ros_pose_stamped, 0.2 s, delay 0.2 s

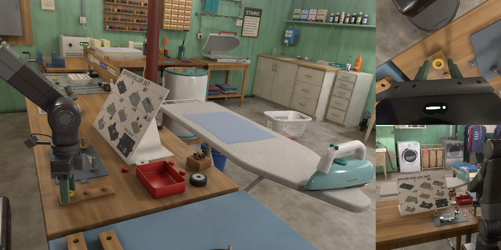R 323 -83 28, 0 0 -100, 39 92 0, 48. Base. Camera 236 -830 501, 49 81 -34, 87 -49 9
pose: {position: {x: 0.3229, y: -0.0831, z: 0.0280}, orientation: {x: -0.201, y: -0.980, z: 0.001, w: 0.000}}
gripper: {position: 0.0479}
base: {forward: 0.0000, left: 0.0000, turn_left: 0.000}

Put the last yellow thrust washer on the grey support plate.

pose: {position: {x: 0.3224, y: -0.0835, z: 0.0284}, orientation: {x: -0.201, y: -0.979, z: 0.001, w: 0.000}}
gripper: {position: 0.0080}
base: {forward: -0.0002, left: -0.0001, turn_left: 0.000}
